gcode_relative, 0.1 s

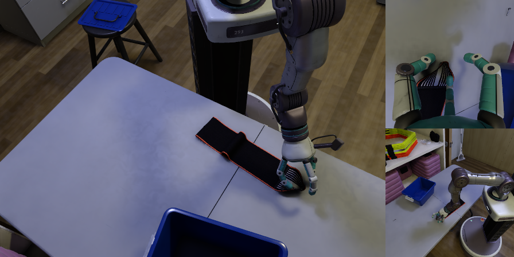R 508 30 35, 64 4 -76, 44 -84 32, 55, tips 0 -35 123, 30 17 123, -30 17 123. Camera 748 -248 799, -53 6 -85, 24 97 -8

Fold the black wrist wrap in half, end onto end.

G91 G1 X0.0 Y0.1 Z-1.6 A0.0 B0.0 C0.0 S55.5
